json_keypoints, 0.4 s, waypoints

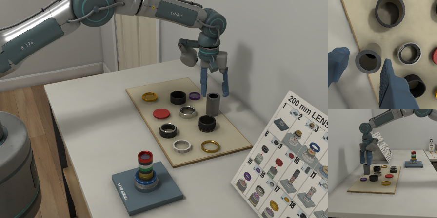R 765 -22 93, 0 1 -100, -84 55 0, 56. Base. Camera 172 -1038 757, 33 78 -53, 92 -40 0
{"arm": {"points": [764.8, -22.4, 212.7, 796.2, -42.6, 92.6, 733.1, -1.0, 92.9]}, "base": [0.0, 0.0, 0.000]}

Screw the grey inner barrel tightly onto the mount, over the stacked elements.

{"arm": {"points": [764.8, -22.0, 188.3, 796.4, -42.2, 68.2, 733.3, -0.6, 68.4]}, "base": [0.2, -0.1, 0.000]}
